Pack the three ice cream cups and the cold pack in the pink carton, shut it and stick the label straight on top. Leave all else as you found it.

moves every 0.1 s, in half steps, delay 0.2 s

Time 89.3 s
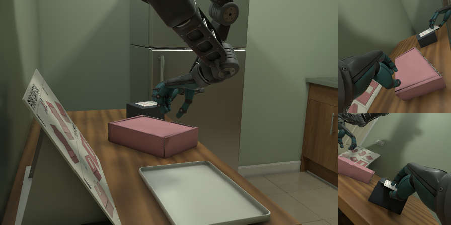C513 R491573607452566442447426460016t515530624i521561626m504562625r487560622e555479634 L503558502475596515581529450025t515473624i521433625m504433625r488432621e488470421

Rt500505500i500494500
Rt500506500i500494500
R499502498t500506499i500499499m500500499
Rt501509497i499494497m501496499
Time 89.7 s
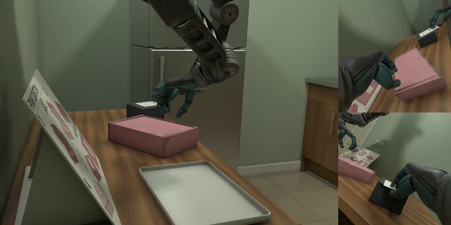C513 R491573607452566442447426460010t515534625i522556626m504561626r487559622e555478634 L503558502475596515581529450025t515473624i521433625m504433625r488432621e488470421

R498500496
R496490495i499491498m500495499r501499500
R496478495t500505499i499491498
R492466493t500504499
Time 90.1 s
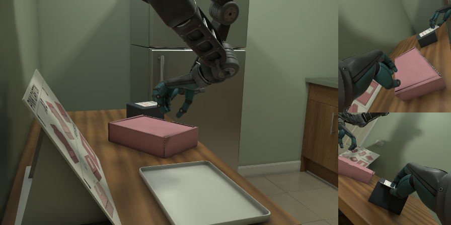C513 R491572607452566442447425460004t516539624i521556626m504560626r487559621e555478635 L503558503475596515581529450025t515473624i521433625m504433625r488432621e488470421

R491460491t500505498i499493497
R489456490t501508498m500499500r500499500
R486452489t501508497i500495497m500498499
R483446488t501509497i500494498
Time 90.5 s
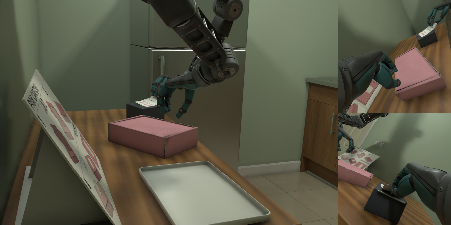C513 R489565605452566442446426460000t515540623i520551625m504556624r488559621e559474638 L503558502475596515581529450025t515473624i521433625m504433625r488432621e488470421

R486442489t501509497i500492497m500497499r500499500
R491438484t501510497i499491497
R495438476t501511496i499490496m501496498r500499499
R497452451500496500500t501512495i499490496r500498499
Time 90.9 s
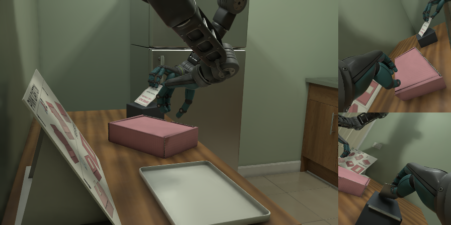C513 R486554603452566442446426460000t515542623i521551625m504556624r488557621e564466643 L503558502475596515581529450025t515473624i521433625m504433625r488432621e488470421

R498472424500492500500t502514495i499489496m501495498
R497488402498490501500t502515494i499488495
R499496393498490501500
R498498391498490501500t502517493i499486494m500495498
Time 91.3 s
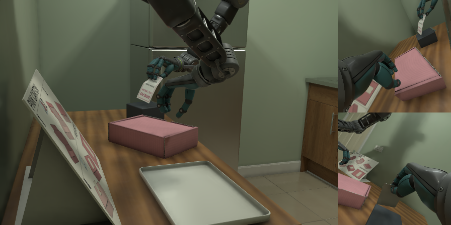C513 R485546592454566441448426458000t515542623i520551625m505555624r488556620e568460645 L502558502475596515581529450025t515473624i521433625m504433625r488432621e488470421

R498500391500490500500
R499500393500488500500t503519492i500485493m500494497
R498500391500488500500t504520491i502484492
R498500391500490500500
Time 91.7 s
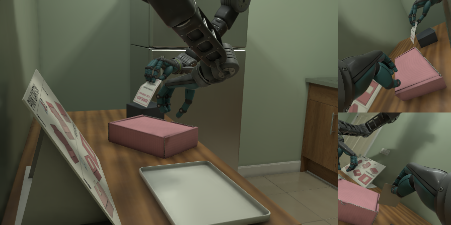C513 R485546569458566437451426454000t513542623i517551625m504554624r488555620e568466640 L502558502475596515581529450025t515473624i521433625m504433625r488432621e489470421

R498500391500490500500
R499500393500490500500
R499500397500490500500
R500500414500492500500
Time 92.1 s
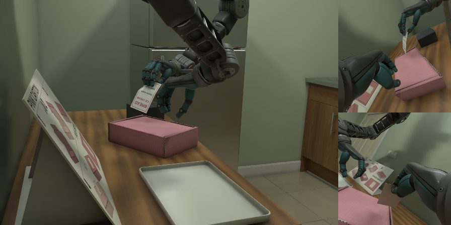C513 R485546547463566434455426451000t513542623i518551625m504554624r488555620e565473634 L503558502475596515581529450025t515473624i521433625m504433625r488432621e489470421

R499500436500494500500
R500502467502496499500
hold
R500500500
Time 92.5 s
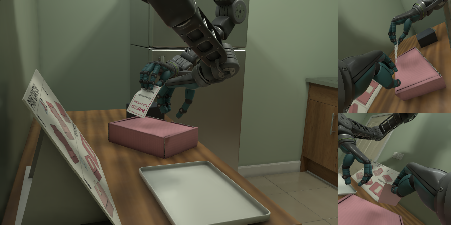C513 R485546530466566433457425449000t513542623i518551625m504554624r488555620e561479627 L503558502475596515581529450025t515473624i521433625m504433625r488432621e489470421

hold
hold
hold
R498510501493500494500
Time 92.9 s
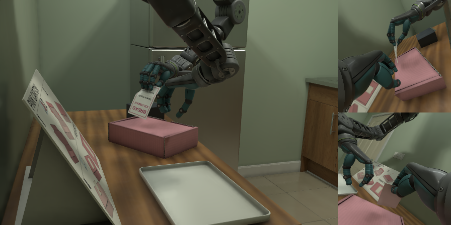C513 R485546530467566433457426448000t513542623i518551625m504554624r488555620e561480626 L502558502475596515581529450025t515473624i521433625m504433625r488432621e489470421

R497522503489502490500
R495528504488504488500
R500528504490504487500 L498500501
R503528505490502493500t505519492i501483493m500494497 L486504509499500498500
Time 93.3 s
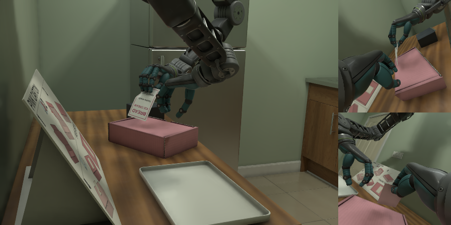C513 R485548530469564430454425452000t513542623i518551625m504554624r488555620e559481625 L502558502475596515581529450025t515473624i521433625m504433625r488432621e488470421

R506530508492500502500 L466510518498500496500
R509532516494500505500 L445516530497500493500
R514534520494500505500t502520491i497489495 L432522538494500492500
R516540521495500504500i495491496 L421524543494500492500
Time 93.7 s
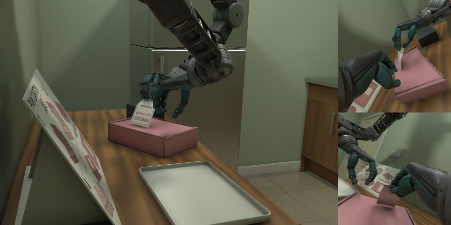C513 R485554531470560426451424458000t515542623i524550625m504554624r488555620e558483622 L498560505477596515582527450025t515473624i521433625m504433625r488432621e487471422

R515542519495500504500t504516494i495493497 L419526544494500492500
R511542515495500504500t504512496m500495498 L418524542495500489500e466520518
R508540512t505511496i499490496 L426522541495500489500e467520520
R506538508498500501500t505512496i499488495 L438516533497500493500e473516517
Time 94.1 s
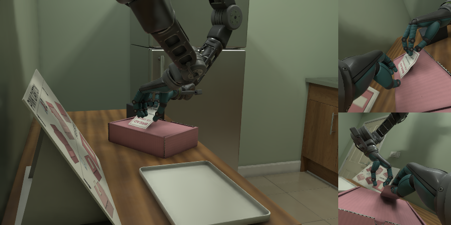C513 R488562535468556424454421461000t513543623i521551626m504555624r488555620e556486619 L483565513483598510583520449025t515473624i521433625m504433625r488432621e482474424

R505532506t505513495 L458512524497500495500
R503520503 L479508512
Rt505515494i499487495m501494497
Rt505516494
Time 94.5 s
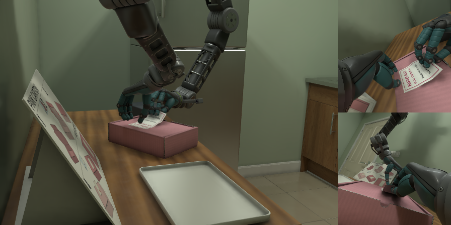C513 R490569537468555423454420462000t514542623i521551626m503554624r488555620e552489614 L472568519488599508584514448025t515473624i521433625m504433625r488432621e477477427

hold
Rt505517494
Rt505517493m500494496
Rt506518493m500493496
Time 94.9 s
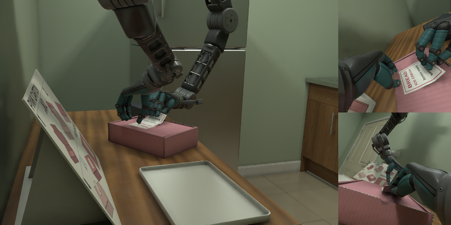C513 R490569537468555423454420462000t514542624i522551626m504554624r488555620e551489614 L471568520488599508584514448025t515473624i521433625m504433625r488432621e477477427

R501500497i497487494 L501500497
hold
Rt506519492i498486494
Rt507519492i499484493
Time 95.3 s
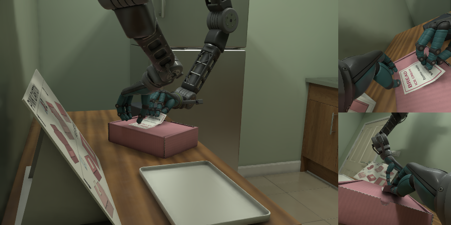C513 R490569537468555423454420462000t514542624i521551626m503554624r488555620e551489614 L471568519488599508584514448025t515473624i521433625m504433625r488432621e477477427

hold
Rt506520491i496487494
R500500496500502500500i494490495 L509500505t500496500i500504500m500504500r500505500
R498502492500504500500t507517493i494492496 L522502514497498499500
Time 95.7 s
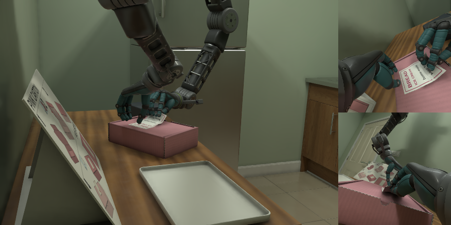C513 R490569537468555423454420462000t514542624i526548625m503554624r488555620e551489614 L472568519488599508584514448025t515473624i521433625m504433625r488432621e477477427

R498500490500506500500t508512496m501495498 L535504523497498497500t500496500i500504500m500504500r500505500
R497500488500508500500t508511496i497488495 L539508528498500496500t500496500i500504500m500503500r500503500
R496500491 L533514524497500495500t500494498i500504499
Rm501495497 L524522518496500491500t500498500i500502500
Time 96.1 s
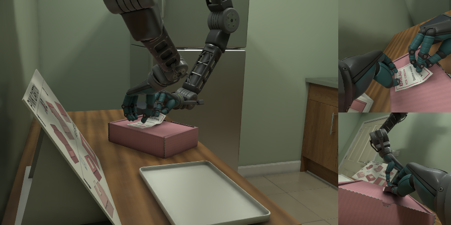C513 R489569535466555424453420463000t513543623i522552626m503554624r488555620e552489613 L476569522489599506585513449017t515469624i521437625m504437625r488437621e479479429

L513526514493500490500t500494498i500504499m500502499
R500500500 L506526508494500492500t500502501i500500501m500501500
Rt504507498i499494498m500498499 L501526502495500494500t501497499i500502499m500502499
Rt500502499i500501500m500501500 Lt503493498i500504498m500503499
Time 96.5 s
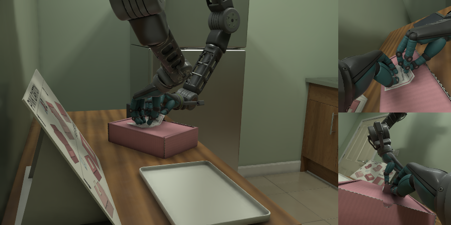C513 R489570534464555425452420464000t514541624i522551626m504554624r488555620e552489611 L481572526495600503585506448008t514463622i521441625m504440624r488439621e483482434

Rt500500499i500503500m500503501r500502500 Lt503491498i500504498
Rt500498499i500505500m500505501r500505500 Lt503490498i500505499
Rt502493500i500511500m499510501r500510501 Lt504491497i500504499m500501500
Rt503491500i500511500m500507501r500506501 Lt503494499i500502500
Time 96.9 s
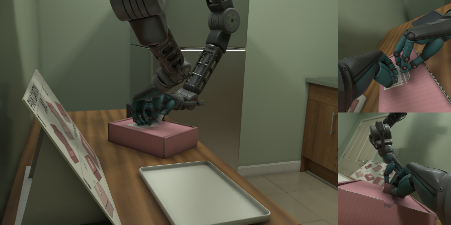C513 R489570534464555425452420464000t512538624i522552626m504555624r488556620e552489611 L482573526498600502586503448001t513460621i520445623m504443623r488439621e483482435

Rt504491500 Lt502497500i500500501
Rt505493500 Lt502500501i500498501m500498502
Rt505495500i499501500 Lt502501501i500498501
Rt505497501r500501500 Lt501503502i500496502m500497502
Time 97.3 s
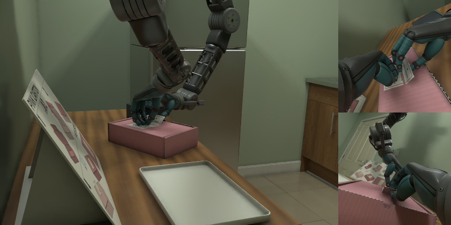C513 R489569534464555424453420464019t512529624i522563625m504563625r488563621e552489611 L482573526497600502586503448000t514456620i520448622m504445622r488439621e483482435

Rt505499501m500501500 Lt501505502i500496502m500496502
R503498501t505500501 Lt501507503i500495502
R502496499t505501501 Li501494502
R504494498t505502500 L498518496t501508503m500496502
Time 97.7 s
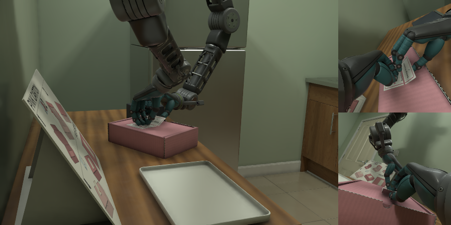C513 R489569534464555424453420464022t514526624i521564625m504563625r488564621e552489611 L482573526497600502586503448000t514457621i520447623m504445623r488439621e483482435

Rt504503500
Lt501509503i500494502
R508498507t504503500 Lm500496502
R516498515t504503500
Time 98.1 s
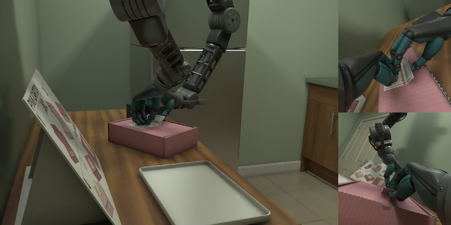C513 R488569534464555425453420464021t515527625i521564625m504564625r488564621e553489612 L481573526497600502586504448000t514457621i521446623m505444623r488439621e483482435

R522498525
R528498531t504506499
R530494537 Lt500507503i500496502
R532486540t504507498 Lt498504502i500497502
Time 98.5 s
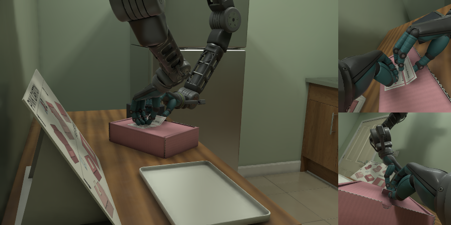C513 R491569536464555424453419464022t515526626i521564625m504564625r488564621e554488612 L482573527498600503586504448000t517459621i521445623m505443623r488439621e483483435

R535480543e535474528 Lt496503501i500498501
R536478545t504508497e538472529 Lt495503501i500497501
R529480535t504509497e530476526 Lt495505501m499499501r500502500
Rt504511497e516484521 Lt495505502m499499502r500507500
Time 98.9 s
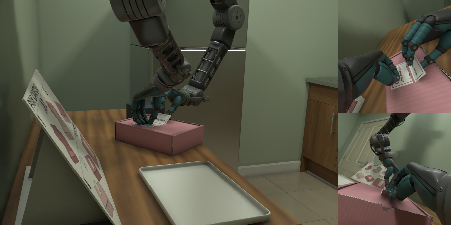C513 R495566542464555425453419464023t515525626i521564625m504564625r488564621e558486616 L482573528498600503586504448000t521459622i521445624m505443623r488439621e483483435

Rt501506498
Rt497498501 Lt496503502m500499502
R499500498t497496501
Lt496504502
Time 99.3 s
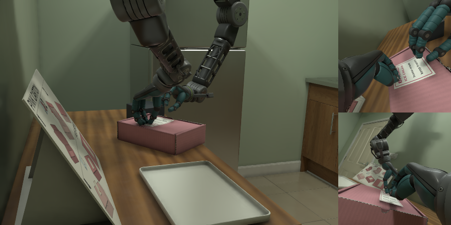C513 R499564546464555425453420464014t518535623i521564625m504564625r488564621e561483619 L482573527498600503586504448000t520460622i521445623m504443623r488445622e483482435

Lt496505501
R498500501 Lt495506501i500497501m500498501
Lm500498502
Lt495506502i500496502
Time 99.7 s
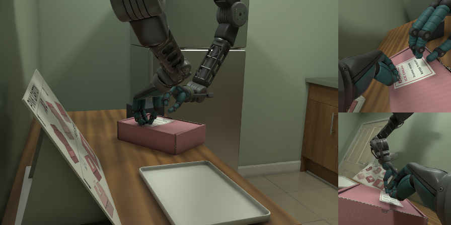C513 R499564546464555425452420464018t516531624i521564625m504564625r488564621e561483619 L482573527498600503586504449001t520460622i521445624m504443623r488446621e483483435

hold
Lt496504502i500496502
R500500500t499504500i500495500m500495500r500496500 L497520488t496505502
R509502509506498499500 L497508488
R521504521513496499500i500495500r500496500 L498494490
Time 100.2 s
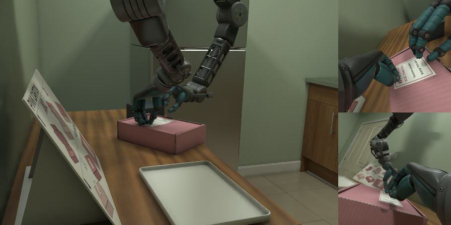C513 R498564546464555425452420464018t516531624i521564625m504564625r488564621e561483619 L482573527497600503586504449000t520460622i520445624m504444623r488446621e483483435

R538506535522490494500t500503500i500494500m500495500r500496500 L504486500499498503500i500495501m500496501r500495500
R549508544528488494500t500503500i500495500m500495500r500496500 L516482517502496504500r500493500
R551514549530486493500i500494500m500495500r500496500 L528488531503496505500t499503500m500498500
R545522541528488494500t500503501i500494500m500495500r500496500 L532498536503496505500
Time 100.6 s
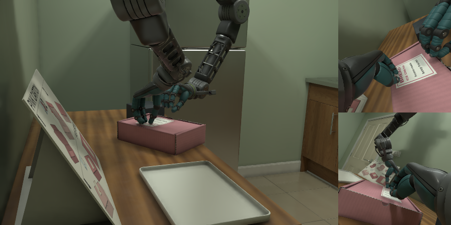C513 R504566551469564429453425453007t515535624i521557626m504557625r488559621e564479624 L482571527496600502586504449009t516465624i521441625m504441625r488444621e483482434

R527542525518492496500t500503501m500496500r500496500 L527508529
R512558512t500504500r500496500 L519516522499498498500
R496562495t500504500m500499500r500496500 L507522510497498495500
R489552485t501508497i500496498m500498499 L502524508497498495500
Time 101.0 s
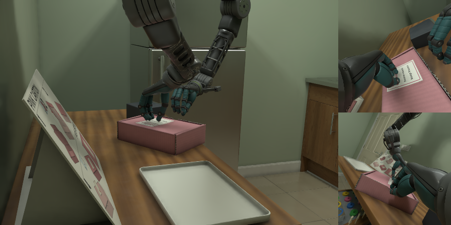C513 R512572559476575439454436439000t515538625i521551626m504552625r488554621e566474631 L488571534494600504587507451013t515467624i521440625m504440625r488439621e489485440

R485532481t502516494i499491496m500495498 L509518514
R484516479t502517493i499490496 L518518525497500499500t502500501e507514530
R490506487t501507497i500495498m500498499 L525518535
Rt501502499i500497499m500501500 L527518540t507502503
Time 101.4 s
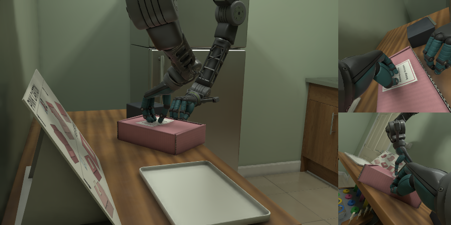C513 R510581555476575438454435439000t515542624i521551625m504549625r488551621e561481624 L490573536497600502588504452011t511466623i521440625m504440625r488439621e490486443

Ri500497499m500501500 L518518538t509504503i501499501
R502498504t500502499i500498499m500500501 L504518533t510506503i501498501m500498501
Rm500499500 L485518525t513508503
L473518519t516506503
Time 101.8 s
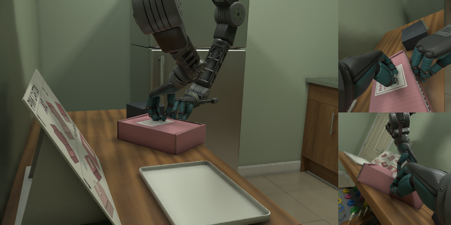C513 R509582554476575439454435439000t515541624i521551626m504550625r488551621e560482623 L493573543497600501588503452008t507463623i521441625m504440625r488439621e493489450

L470518501t520502502m500501500
L479520492t522497501m500501500
Lt522491499
Ri499497499 Lt518487498
